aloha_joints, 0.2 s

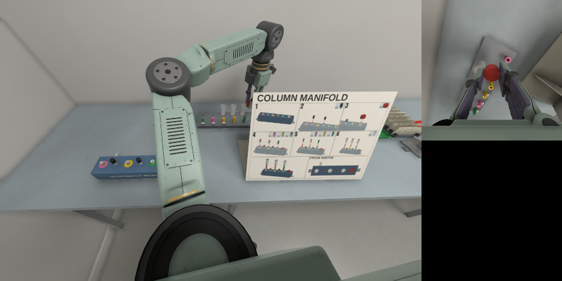R joints -10 112 90 75 69 95 6, 738 -288 112, 1 0 -100, -95 -30 -1, 30. Torso joints 598. Base. Head -10 50. Camera 232 -14 484, 64 -11 -76, -18 -98 0
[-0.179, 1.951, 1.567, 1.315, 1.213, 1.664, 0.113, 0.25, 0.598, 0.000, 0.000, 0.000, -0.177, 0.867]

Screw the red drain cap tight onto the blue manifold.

[-0.332, 1.967, 1.504, 1.494, 1.182, 1.666, -0.293, 0.15, 0.598, 0.000, 0.000, 0.000, -0.177, 0.867]
